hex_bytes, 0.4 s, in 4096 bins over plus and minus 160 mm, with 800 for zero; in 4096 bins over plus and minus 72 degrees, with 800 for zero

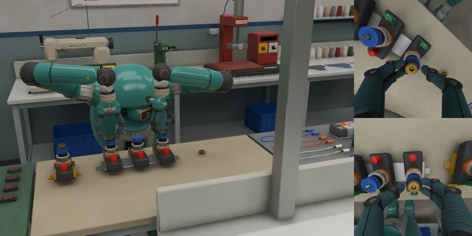R -265 552 1397, 0 100 1, -96 1 -29, 33, tips 0 -26 146, 12 24 147, -12 25 147. L -64 552 1461, 0 100 -1, 64 1 77, 33, tips 0 25 145, 12 -25 147, -12 -25 147. Base. Camera 688, 0 33 95, 100 1 0

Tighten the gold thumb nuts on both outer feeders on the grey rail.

7ED8017FD7F77FA2EFBD88008008008008008008008008008257F08047F97F42D2BC8800800800800800800800800800800800800
